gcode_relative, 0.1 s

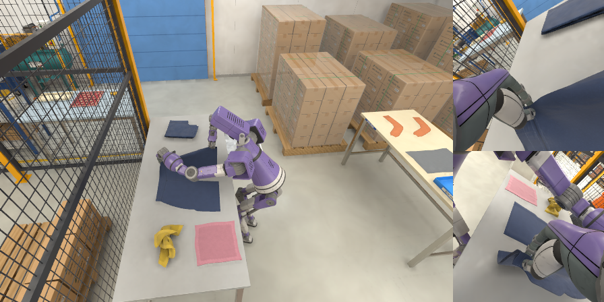R 350 -71 1005, 1 0 -100, -15 99 -1, 0, tips 16 45 121, 20 61 125, 4 59 124, -13 57 122. L 712 130 893, 0 0 -100, -80 59 0, 0, tips 17 -45 121, 21 -60 125, 4 -57 124, -12 -55 122. Base. Camera -188 1253 2262, 23 -70 -68, -95 -32 1

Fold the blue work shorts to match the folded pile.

T1 G91 G1 X-4.2 Y9.9 Z6.9
T2 G91 G1 X-0.9 Y1.9 Z2.5
